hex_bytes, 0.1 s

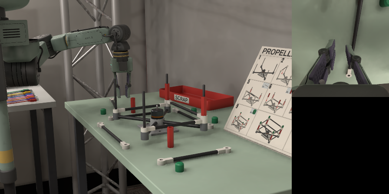R -103 331 1649, 1 100 1, -98 2 -22, 24. Base. Camera 389, -1 21 98, 100 3 0

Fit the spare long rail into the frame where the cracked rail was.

80687C8117FF7F9814CD4800800800
